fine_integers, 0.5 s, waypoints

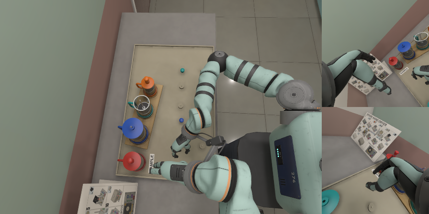R 435 -28 1050, -16 35 -92, 90 43 1, 18, tips 13 18 104, 13 61 106, 5 37 62. L 466 34 1310, 0 0 -100, -100 0 0, 81, tips 13 10 103, 18 -89 104, 3 -90 105. Base. Camera 462 37 1854, 8 -31 -95, -100 -7 -7
43522,-2844,105042,-14865,-23639,-3117,1825,1297,1797,10440,1308,6103,10558,540,3661,6200,46640,3388,131035,22213,-22197,-41,8060,1271,1031,10332,1783,-8904,10426,340,-8953,10525,0,0,0

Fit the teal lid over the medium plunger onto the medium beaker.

32499,2380,95068,-13797,-23789,-3042,1857,1307,1768,10442,1307,6108,10555,538,3657,6167,46644,3429,131043,22209,-22193,-47,8060,1271,1031,10332,1783,-8904,10426,340,-8953,10525,10,15,2
